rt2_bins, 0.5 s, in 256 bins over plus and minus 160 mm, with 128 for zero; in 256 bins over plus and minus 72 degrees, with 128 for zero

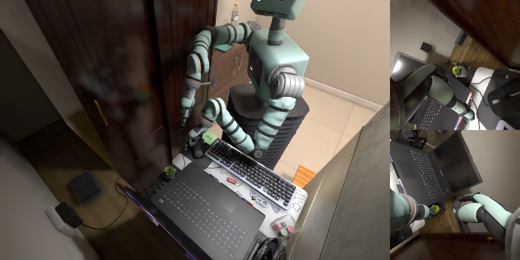R 471 270 295, 14 -8 -99, 42 91 -2, 0, tips 27 65 80, 24 92 102, 4 34 54. L 433 302 127, -2 20 -98, -90 -43 -7, 61, tips 12 11 103, 13 -89 104, 5 -37 62. Camera 495 842 836, -8 -67 -74, -100 9 2

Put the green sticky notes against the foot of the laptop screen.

0 128 128 128 128 128 128 255 128 128 128 128 128 128 128 128 128 78 53 103 117 126 148 64 128 128 128 128 128 128 128 128 128
